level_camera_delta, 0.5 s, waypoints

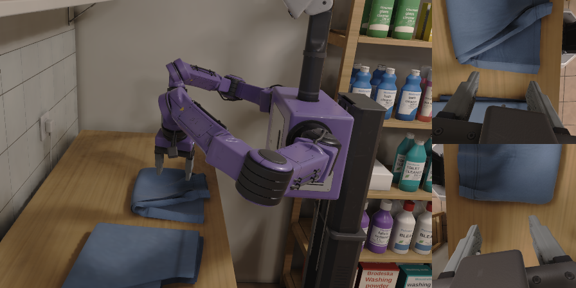R -104 466 1391, 3 96 -27, -95 -5 -31, 70. L -77 466 1054, -1 96 28, 99 5 -15, 70. Base. Camera 1492, 3 34 94, 100 -8 0

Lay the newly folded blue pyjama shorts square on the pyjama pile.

R489493498512517497500 L490494491488483495500 B500500500
